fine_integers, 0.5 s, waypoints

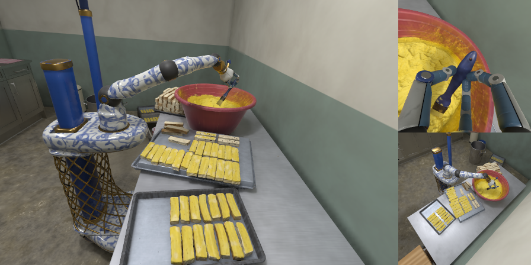R 759 305 1175, 64 46 -62, 52 -85 -9, 16, tips 0 -26 147, 7 8 142, -7 9 142. Base. Camera 455 -985 1489, 7 88 -47, 100 -4 7
75902,30520,117491,-24939,-6424,-11618,1595,0,-2576,14709,687,839,14165,-734,860,14194,0,0,0

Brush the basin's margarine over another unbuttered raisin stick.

76509,17321,123579,-25798,-5896,-10598,64,0,1017,12511,736,-1268,13517,-702,-1345,13465,-2,12,0
